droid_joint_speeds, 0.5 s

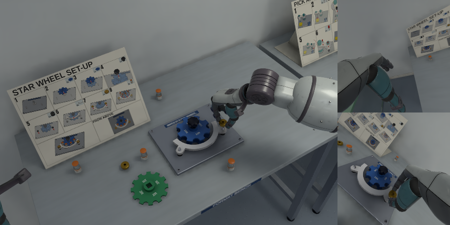R joints 140 90 -98 110 74 -64 31, 670 -567 79, -1 0 -100, 99 -14 -1, 10, tips 21 36 152, 23 79 154, 9 55 79. L joints 142 43 -76 102 75 -93 57, 777 144 315, 0 1 -100, -100 -1 0, 119, tips 22 14 152, 30 -130 154, 6 -130 154. Torso joints 291. Camera 267 107 946, 49 -49 -72, -75 -66 -6

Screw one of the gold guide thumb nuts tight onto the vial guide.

[-0.01, 0.00, 0.00, 0.00, 0.00, 0.01, -0.02, 1.00, 0.002, 0.000, 0.000, 0.000, 0.000, 0.000, 0.000, 0.002, -0.002, 0.00, 0.00, 0.00, 0.00, 0.00, 0.00, 0.00, 0.00, 0.000, 0.000, 0.000, 0.000, 0.000, 0.000, 0.000, 0.000, 0.000, 0.000]
